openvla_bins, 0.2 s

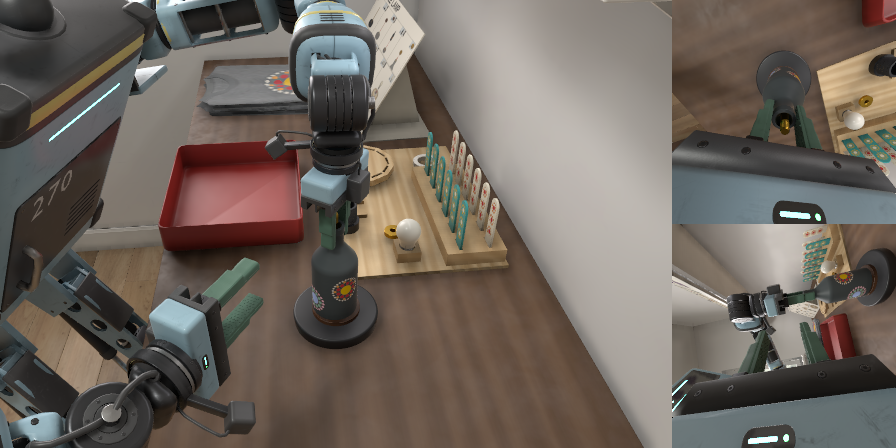R -98 71 634, 47 -53 71, 0 80 60, 44. L -2 13 831, -2 79 62, 47 -54 70, 29. Base. Camera 695, -1 -79 -61

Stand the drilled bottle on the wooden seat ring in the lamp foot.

128 128 128 128 128 128 102 128 129 129 128 128 128 111 128 128 128
